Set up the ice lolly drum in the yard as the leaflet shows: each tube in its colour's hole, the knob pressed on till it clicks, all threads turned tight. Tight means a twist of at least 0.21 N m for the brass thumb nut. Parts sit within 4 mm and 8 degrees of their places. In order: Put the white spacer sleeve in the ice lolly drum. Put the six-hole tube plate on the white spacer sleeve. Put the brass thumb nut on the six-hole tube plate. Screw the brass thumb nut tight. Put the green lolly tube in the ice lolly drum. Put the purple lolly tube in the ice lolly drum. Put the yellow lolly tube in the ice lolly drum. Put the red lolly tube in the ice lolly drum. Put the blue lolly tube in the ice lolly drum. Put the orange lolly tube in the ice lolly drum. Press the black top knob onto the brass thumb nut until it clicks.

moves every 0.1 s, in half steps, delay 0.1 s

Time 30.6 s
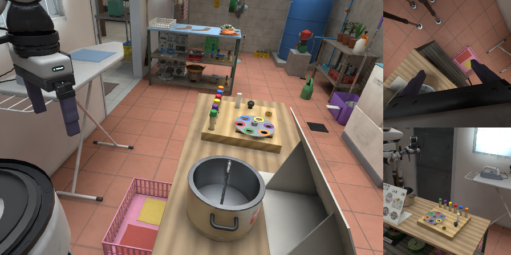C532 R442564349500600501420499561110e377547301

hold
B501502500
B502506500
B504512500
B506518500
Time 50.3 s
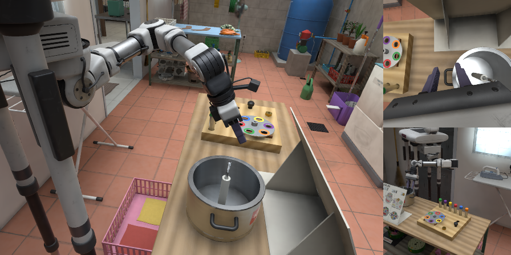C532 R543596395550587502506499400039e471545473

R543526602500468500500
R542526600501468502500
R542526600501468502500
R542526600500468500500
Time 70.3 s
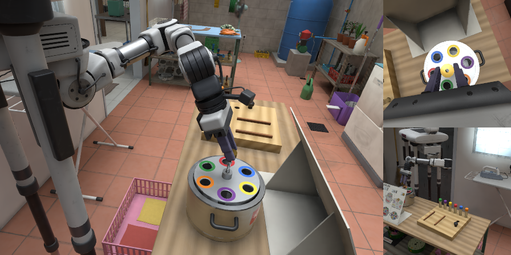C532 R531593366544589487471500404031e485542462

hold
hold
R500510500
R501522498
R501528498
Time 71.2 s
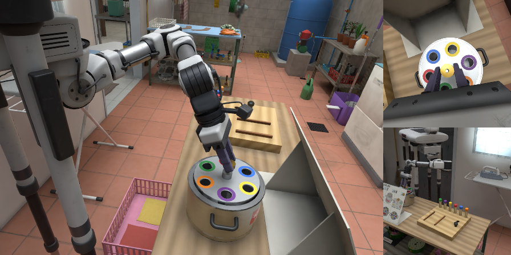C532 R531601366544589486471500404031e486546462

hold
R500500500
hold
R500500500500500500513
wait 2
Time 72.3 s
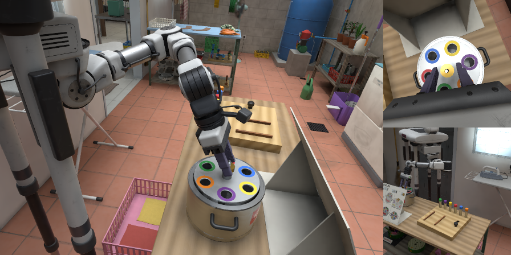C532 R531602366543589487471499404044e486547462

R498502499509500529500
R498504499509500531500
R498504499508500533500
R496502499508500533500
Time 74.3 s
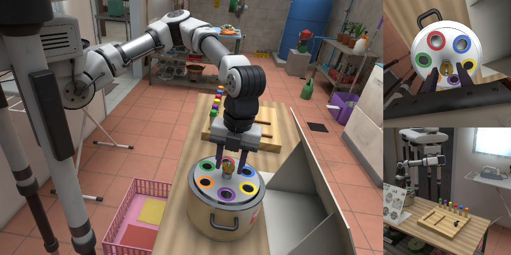C532 R530603366500600500596500471044e494534448

R500500500500502500477
R500500500
hold
hold
hold
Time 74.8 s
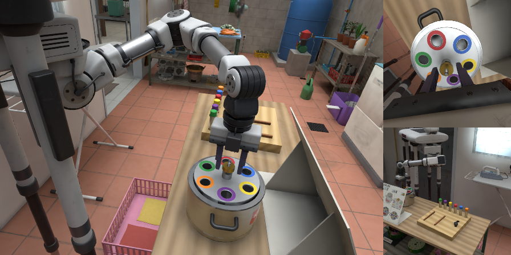C532 R530603366500600500596500471039e494534448

hold
hold
hold
R502500499500522500500e504514505
R502500499500548500500
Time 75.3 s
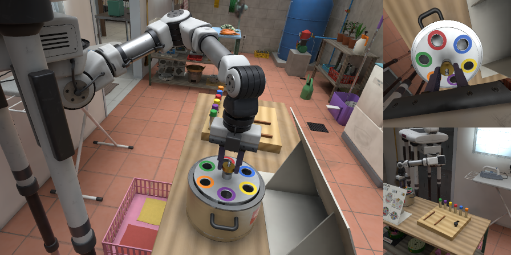C532 R530603366500600500595500470031e494534448

R502500499500576500500
R502500499500598500500
R502500499500610500500
R504500499500612500500
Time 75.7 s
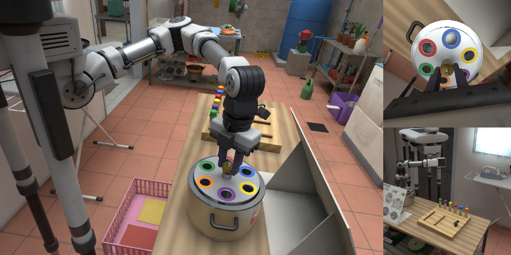C532 R530603366500600500563500423031e495538449

R504500499500612500500
R504500499500612500500
R504502499499612498500
R503502497499612498500e507532502
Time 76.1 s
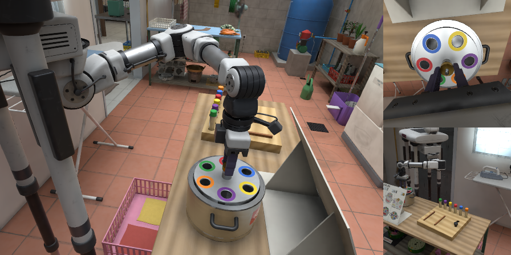C532 R530603367500600500489500401031e496543450

R503502497498614501500
R503502495498614501500
R503502495498612501500
R503502495498612501500
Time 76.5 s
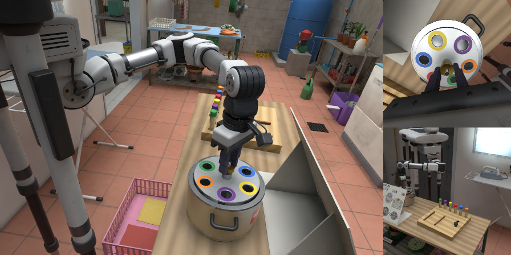C532 R530603367500600500421500438031e497549451

R503502495498614501500
R502502493498614501500
R500502494498612501500
R500502494498612501500
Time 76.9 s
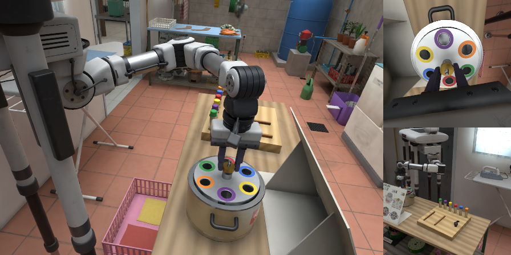C532 R530603367501600501401501513031e498552451

R498502494499614502500
R498502494499614502500e505524496
R498502494499612502500
R496502495499612502500
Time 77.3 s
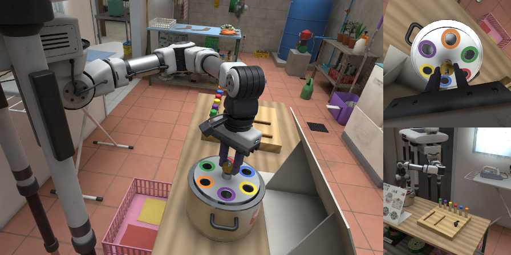C532 R531603367501600500440501580031e498556450

R496502495499614502500
R496502495499614502500e499482498
R497502497501612502500
R497502497500608500500
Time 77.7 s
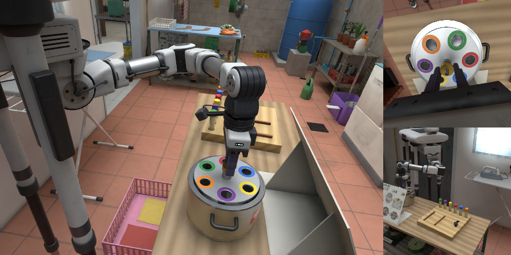C532 R531603366501600500516500599031e499557450

R497502497501592502500
R496502499501568502510
R498502499500538500500
hold
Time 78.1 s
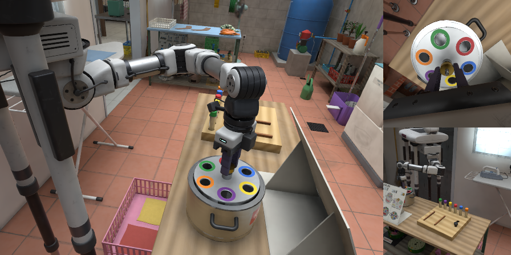C532 R531603366501600500567500574031e499557450

hold
hold
hold
R500500500500496500500
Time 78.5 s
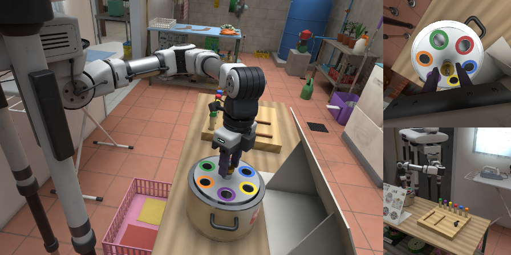C532 R530603366501600500569500572041e499558450

R500500500500478500500
R500500500500454500500
R500500500500424500500
R500500500500402500500
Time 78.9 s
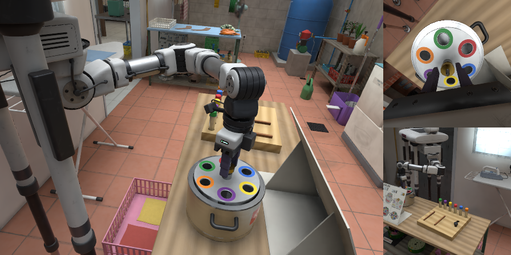C532 R530604366501600500551500586041e499557450

R500500500500390500500
R500500500500388500500
R500500500500388500500e497488503
R501498502500388500500
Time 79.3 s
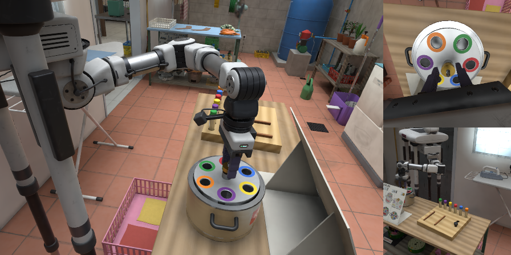C532 R530604366500600500476500597041e498553450

R500498500498388501500
R500500500500386500500
R500500500500386500500
R500500500500388500500
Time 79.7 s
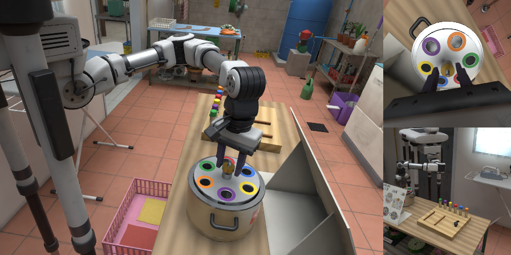C532 R530604366500600500413500549041e497550450

R500500500500388500500
R500500500500388500500e496482499
R500500500500388500500
R500498500500388500500
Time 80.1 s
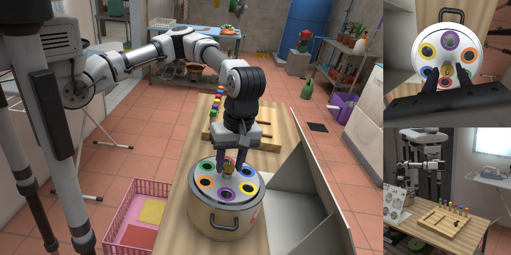C532 R530604366500600500404500472041e496545450

R500498500500388500500
R500498500499388498500
R500500500500388500500
R500500500500388500500
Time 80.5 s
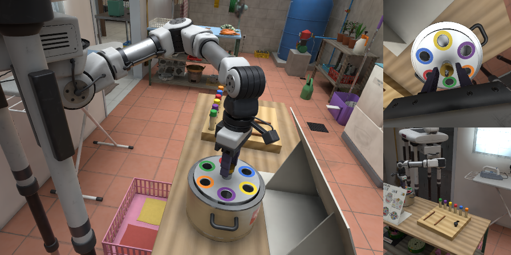C532 R530603366501600499454500411041e495539450

R502500499500388500500e498486494
R500500500500388500500e502508501
R500500500500388500500
R500500500500388500500e498492499
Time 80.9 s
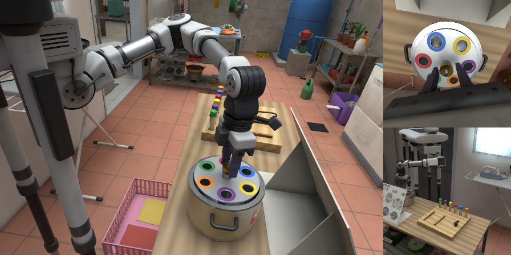C532 R530603366500600500532500405041e494536449

R499500498500388500500e502508501
R500500500500392500500
R500500500500410500500
R500500500500434500500e497486497
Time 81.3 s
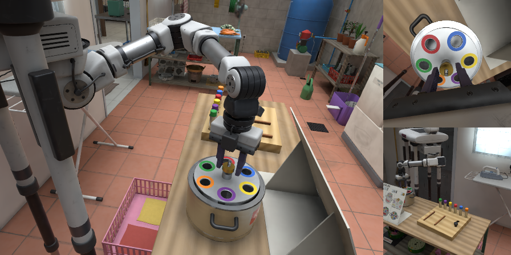C532 R530604366500600500589500455041e494536449

R500500500500464500500
hold
R500500500
R499498498500500500480
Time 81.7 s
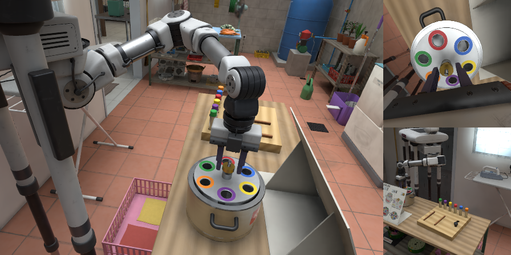C532 R530604366500600500597500477041e494534449

hold
hold
hold
hold
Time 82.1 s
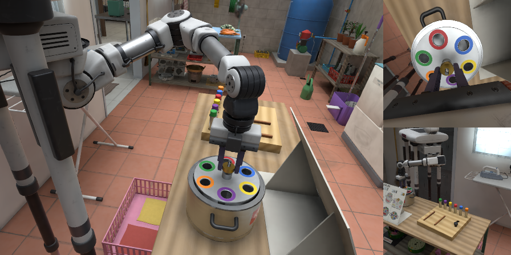C532 R530603366500600500597500477031e494534448

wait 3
R502500501500524500500
R502502501500550500500
R502502501500578500500
R502502501500598500500
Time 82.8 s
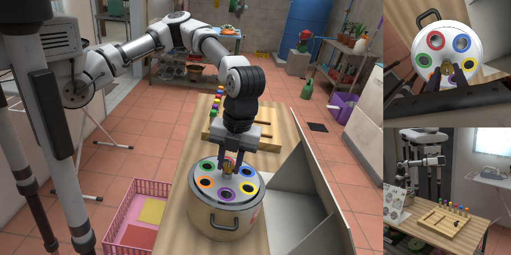C532 R530603366500600500592500461031e494535449

R504502501500610500500
R504502501500614500500
R504502499500614500500
R504502499499614498500e507536504
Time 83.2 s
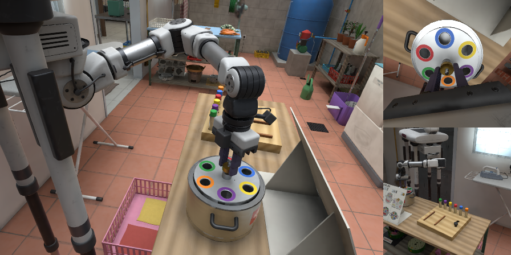C532 R530603366500600500542500409031e495540450

R506502498499614498500
R505502496498614501500
R505502496498614501500
R501502498498616501500
